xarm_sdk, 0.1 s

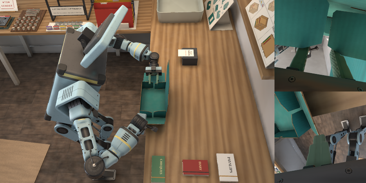R 368 -227 896, 5 54 -84, -19 -82 -54, 0. L 453 152 838, -8 -98 -19, 100 -9 2, 39. Base. Camera 414 -1178 2265, -4 66 -75, 100 -2 -7
right.set_servo_cartesian([368.5, -226.7, 896.4, -147.4, 3.3, -10.9])
right.set_gripper_position(0)
left.set_servo_cartesian([452.7, 151.7, 838.0, 173.7, 79.1, 78.9])
left.set_gripper_position(304)
base.move(0.0, 0.0, 0.0)

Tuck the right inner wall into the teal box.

right.set_servo_cartesian([365.6, -245.6, 884.8, -145.2, 0.0, -5.6])
right.set_gripper_position(6)
left.set_servo_cartesian([453.9, 151.8, 833.7, 175.3, 78.8, 80.7])
left.set_gripper_position(307)
base.move(-0.1, 0.0, 0.0)
